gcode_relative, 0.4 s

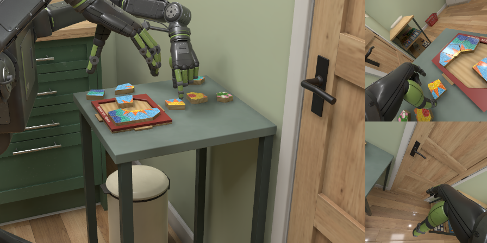R 336 -360 299, 0 0 -100, 100 0 0, 96, tips 15 -12 123, 21 106 124, 4 106 125, -13 107 122, -28 104 102. L 497 141 58, 0 0 -100, -9 100 0, 49, tips 15 -3 125, 15 -91 126, 7 -44 74, -10 -40 65, -21 -39 60. Base. Camera 334 -1351 635, 11 90 -41, 99 -11 2

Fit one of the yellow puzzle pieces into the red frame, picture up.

T1 G91 G1 X-0.4 Y-0.1 Z0.1
T2 G91 G1 X3.8 Y2.0 Z-2.7 A-0.2 B0.1 C-0.4 S49.0
